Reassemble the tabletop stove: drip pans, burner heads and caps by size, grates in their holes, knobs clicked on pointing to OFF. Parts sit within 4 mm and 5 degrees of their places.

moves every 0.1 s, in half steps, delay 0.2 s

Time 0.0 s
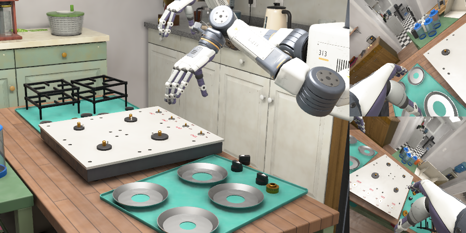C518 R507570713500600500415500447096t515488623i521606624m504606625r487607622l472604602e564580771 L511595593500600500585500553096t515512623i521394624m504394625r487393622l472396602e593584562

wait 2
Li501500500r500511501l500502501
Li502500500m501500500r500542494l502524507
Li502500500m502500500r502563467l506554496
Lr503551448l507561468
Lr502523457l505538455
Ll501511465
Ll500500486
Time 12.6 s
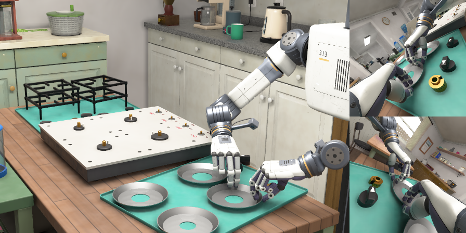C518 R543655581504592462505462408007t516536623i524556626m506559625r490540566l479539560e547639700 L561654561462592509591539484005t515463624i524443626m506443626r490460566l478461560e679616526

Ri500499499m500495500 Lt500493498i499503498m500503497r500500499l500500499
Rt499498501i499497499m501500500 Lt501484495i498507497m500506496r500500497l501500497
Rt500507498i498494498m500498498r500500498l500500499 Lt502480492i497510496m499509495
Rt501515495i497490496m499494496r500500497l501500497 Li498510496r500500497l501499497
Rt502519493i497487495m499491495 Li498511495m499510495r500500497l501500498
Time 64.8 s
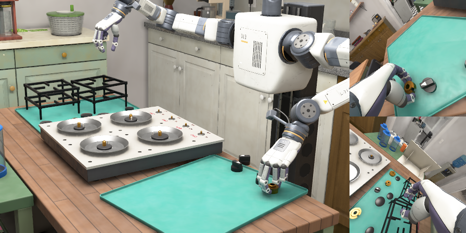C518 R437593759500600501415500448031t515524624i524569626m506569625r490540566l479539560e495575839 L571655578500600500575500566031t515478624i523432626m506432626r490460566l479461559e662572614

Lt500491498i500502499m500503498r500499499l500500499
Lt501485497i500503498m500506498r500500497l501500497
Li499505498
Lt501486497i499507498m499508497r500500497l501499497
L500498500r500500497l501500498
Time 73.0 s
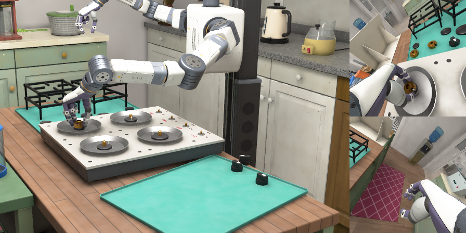C518 R398593879500600501404500472031t515524624i524569626m506569625r490540566l479539560e475575942 L423639666499600499588501452028t515477624i523434626m506434625r490458556l478458551e515600688

hold
Lt501490498i499505498m500505498r500499500
Lt500497500i500502500m500502500
L500496500t500501500i500499500m500499500r500501500
L500490500t500503500i500497500m500497500r500501500
L500484500t500505500i500495500m500495500
L500470500t500516500i500481500m500482500r500501504l500502503
L496458504500498500500t500520500i500476500m500477500l500501503
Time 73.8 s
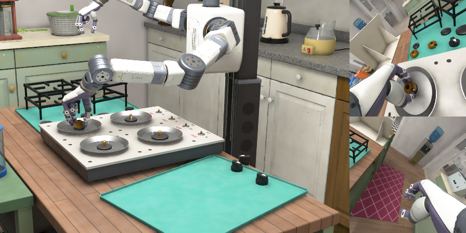C518 R398593879500600501404500472031t515524624i524569626m506569625r490540566l479539560e475575942 L423639666499600499588501452032t515479624i523433626m506432626r490458556l478458551e515600688

L484462519499496502500t500514499r500501507l501502505
L469474536496494503500t500506499l500501502
L452488554494492504500t500501500r500500504l500500502
L439498568492490503500r500500502l501501503
L433506576490488502500r500500502e468502520
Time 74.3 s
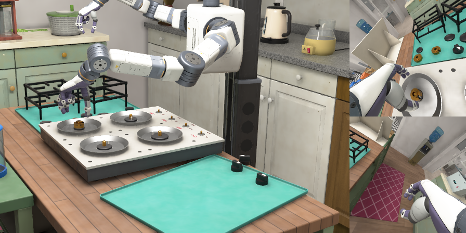C518 R398593879500600501404500472031t515524624i524569626m506569625r490540566l479539560e475575942 L419630670498600498589501455075t515498624i523408626m506408626r490460563l478460555e514597688

L430510577489488504500l501501503e461502523
L433516576491488504500e457506528
L433526576492488503500
L440538566492488503500
L449550557492490503500
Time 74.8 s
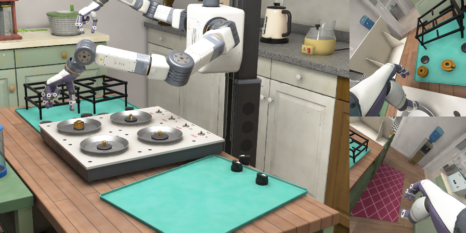C518 R398593880500600501404500472031t515524624i524569626m506569625r490540566l479539560e475575942 L402632689496599489593500464076t515498624i523408626m506408626r490460566l479461559e505599694

L467556539495494502500
L479552523
L491540509499498502500
L498526504
L500512500
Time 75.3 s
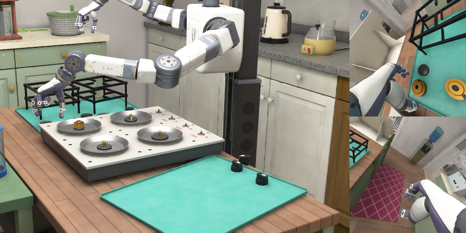C518 R398593880500600501404500472031t515524624i524569626m506569625r490540566l479539560e475575942 L390644702496599484596500471076t515498624i523407626m506408626r490460566l479461559e496603702

hold
hold
hold
L501508498t500495500i500504500m500505500
L501516498
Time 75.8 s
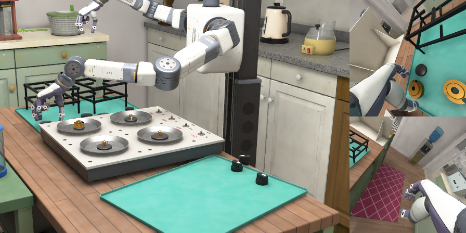C518 R398593880500600501404500472031t515524624i524569626m506569625r490540566l479539560e475575942 L390648703495599484596500472076t515498624i523407626m506408626r490460566l479461559e496605703

L500524500t500495500i500504500m500505500
L498528499500502500500t500495500i500504500m500505500
L500526500t500495500i500504500m500505500
L500518500t500496500i500504500m500505500
Lt500496500i500504500m500505500
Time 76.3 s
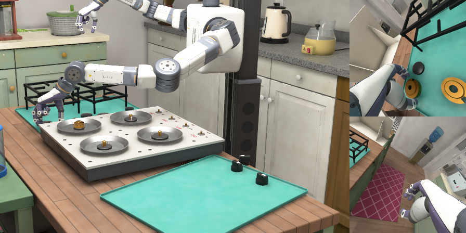C518 R398593880500600501404500472031t515524624i524569626m506569625r490540566l479539560e475575942 L389653702495599484596500471063t515492624i523413626m506415626r490460566l479461559e496607704

L500504500t500496500i500504500m500505500
Lt500496500i500505500m500506500
Lt500496500i500505500m500506500
L500500500t500501500i500505500m500501500
Li500505500m500500499
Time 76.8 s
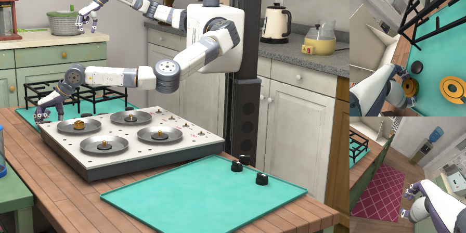C518 R398593880500600501404500472031t515524624i524569626m506569625r490540566l479539560e475575942 L389655702495598484596500471051t515487624i523420626m506422626r490460566l479461559e496608705

Lt500499500i501500500m500502499
Lt501492500i500501500m500505499
Lt501487499i500503499m500507499r500500497l500500498
Lt501485498i499506499m500507498
L500498500r500500497l501500497
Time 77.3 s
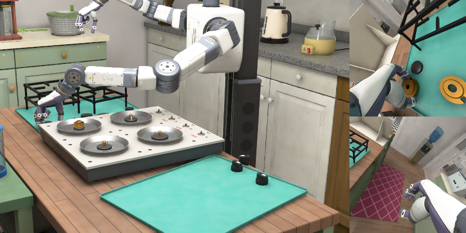C518 R398593880500600501404500472031t515524624i524569626m506569625r490540566l479539560e475575942 L389655702495599484596500471049t515487625i524422626m506423625r490460566l479461559e496608705

L500490500t500486498i499507499m500509498r500500497l501499497
L500478500
L503458499r500500497l500500498
L506440496500498500500m500508498r500500497l500500498
L521426490500494500500e517468471
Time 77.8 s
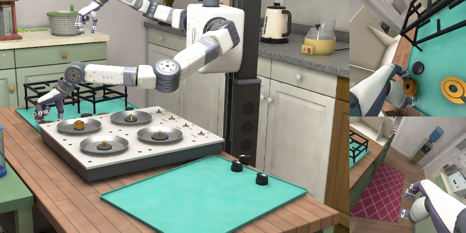C518 R398593879500600501404500472031t515524624i524569626m506569625r490540566l479539560e475575942 L390652702495599484596500471048t515486624i524423625m506424625r490460561l479460555e496607704

L537422481500490500500r500499497l500499498
L557430468500488500500
L572444460500484500500
L584464453501480498500r499499499l500499499
L591480449501478498500
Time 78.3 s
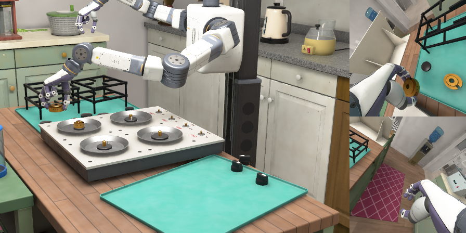C518 R398593880500600501404500472031t515524624i524569626m506569625r490540566l479539560e475575942 L399633697496598483598501479048t515486624i524423625m506424625r491459557l479460552e503601696

L593492449501478498500
L595496450500478500500r500498499l500499499
L596500448500478500500
L594500447501478498500
L593500449501478498500
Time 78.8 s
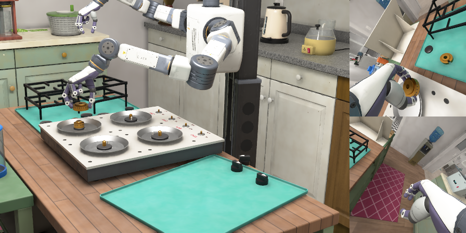C518 R398593879500600501404500472031t515524624i524569626m506569625r490540566l479539560e475575942 L424629683499598482600501499048t515486624i524423625m506424625r490457556l478458551e526599683

L593500449500478500500
L596500448500478500500
L595498450501478498500
L595498450501478498500
L594500447500478500500
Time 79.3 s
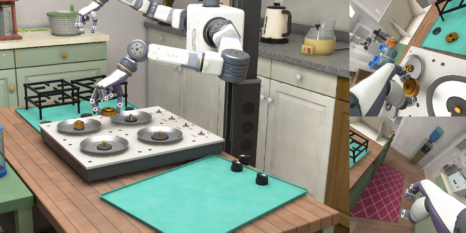C518 R398593879500600501404500472031t515524624i524569626m506569625r490540566l479539560e475575942 L450629669503598483598501520048t515486624i524423625m506424625r490457556l478458551e552592678

L593500449500478500500
L595500450501478498500
L592500450501478498500e570444522
L588500450500478500500
L574504459500482500500
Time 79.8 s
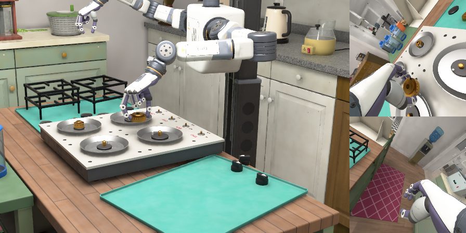C518 R398593879500600501404500472031t515524624i524569626m506569625r490540566l479539560e475575942 L476629655507598484592500540048t515486624i524423625m506424625r490457556l478458551e575576680

L559512467500486500500
L534516481500492500500
L514518489
L504512497
hold
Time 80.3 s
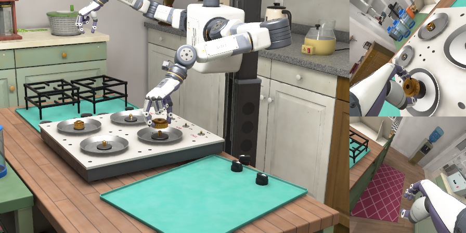C518 R398593880500600501404500472031t515524624i524569626m506569625r490540566l479539560e475575942 L491632647508599485586500551048t515486624i524423625m506424625r490457556l478458551e587566685

hold
hold
L497500501
L497504501498504499500
L498506499498506499500
L500508500
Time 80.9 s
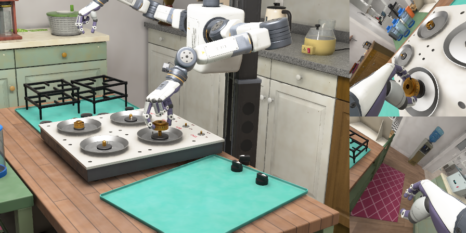C518 R398593879500600501404500472031t515524624i524569626m506569625r490540566l479539560e475575942 L491633646509598485586500551048t515486624i524423625m506424625r490457556l478458551e587566685

L500510500
L500510500
L500510500
L499510502t499486498
L499510502
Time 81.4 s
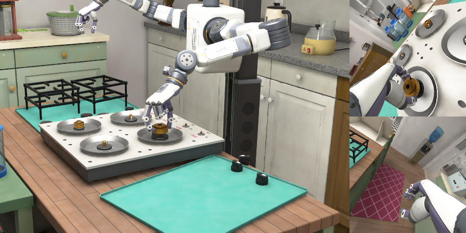C518 R398593879500600501404500472031t515524624i524569626m506569625r490540566l479539560e475575942 L491636646509598484587500549048t515486624i524423625m506424625r490457556l478458551e586566685

L500510500
L500510500
L500510500
L500508500
hold
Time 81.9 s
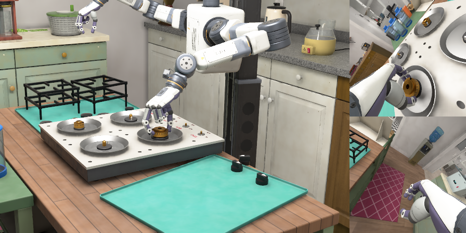C518 R398593879500600501404500472031t515524624i524569626m506569625r490540566l479539560e475575942 L491639646509598484587500549048t515486624i523423625m506424625r490457556l478458551e586567684

hold
Lt500490499i500504500m500506499
L500498500t500497500i500501500m500502500
L500490500t500501500i500499500m500499500
L500480500t500503500i500497500m500497500
L498464504500502500500t500505500i500495500m500495500
L498454508500508500500t500509500i500491500m500489500r500502504l500502504
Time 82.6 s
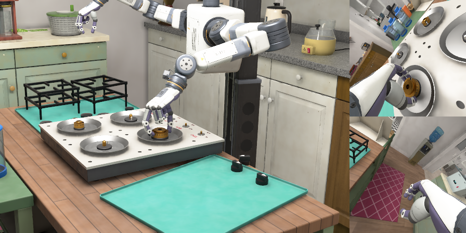C518 R398593879500600501404500472031t515524624i524569626m506569625r490540566l479539560e475575942 L491639646509598484587500549050t514487624i524422625m506423626r490457556l478458551e585567684

L495460522502518501500t500505500m500491500r500501503l500501503
L490478538503530499500m500495500r500502507l501502506
L485492553502542501500r500501504l500500503
L482498563504552502500r500500504l500500503
L484500568504556500500t501500500r500500502l500500502
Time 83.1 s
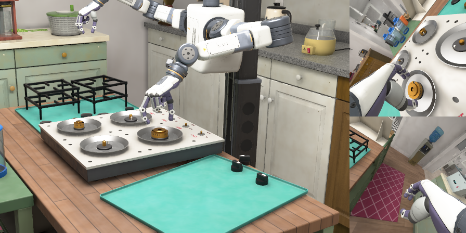C518 R398593880500600501404500472031t515524624i524569626m506569625r490540566l479539560e475575942 L490630651507598484593500537067t514495624i524413625m506412626r490458560l478460554e588564686

L483500570504558500500r500500502
L480500571504558500500
L479500568504558500500r500500502l501500501
L480502571505558498500r500501501
L481502569504558497500r500501501l500501501
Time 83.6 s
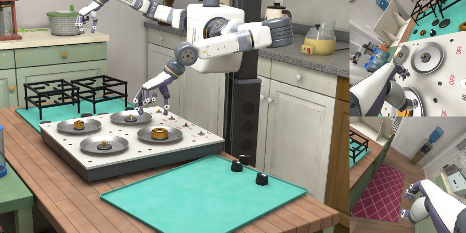C518 R398593880500600501404500472031t515524624i524569626m506569625r490540566l479539560e475575942 L485629669498599486599500487067t515495624i524413625m506412626r490459564l478460558e588566686

L481500569504558497500l500501501
L479500568504558497500
L478500570504558497500
L478500570504558497500
L478500570504558497500
